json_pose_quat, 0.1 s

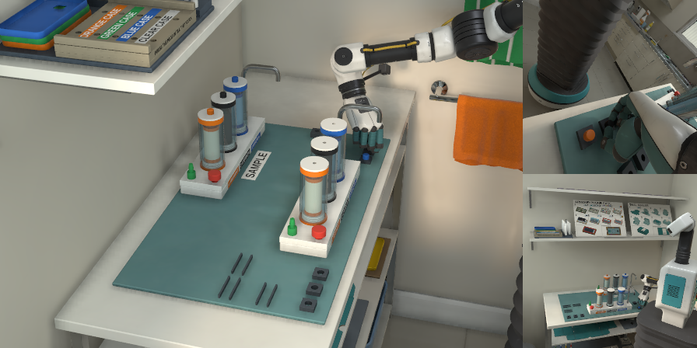R 320 -506 834, 0 2 -100, -1 100 2, 4, tips 18 33 106, 18 59 108, 6 43 71, -10 40 63, -21 39 57. Base. Camera 1284 1123 1889, -33 -79 -51, -92 39 -1
{"arm": {"position": [0.320, -0.506, 0.834], "rotation": [0.000, -0.004, 1.000, 0.011], "gripper": 0.004, "thumb": [0.018, 0.033, 0.106], "index": [0.018, 0.059, 0.108], "middle": [0.006, 0.043, 0.071], "ring": [-0.010, 0.040, 0.063], "little": [-0.021, 0.039, 0.057]}, "base": [0.000, 0.000, 0.000]}

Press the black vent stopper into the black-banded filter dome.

{"arm": {"position": [0.320, -0.507, 0.836], "gripper": 0.000, "thumb": [0.018, 0.039, 0.103], "index": [0.020, 0.050, 0.103], "middle": [0.006, 0.043, 0.068], "ring": [-0.010, 0.040, 0.061], "little": [-0.020, 0.039, 0.055]}}
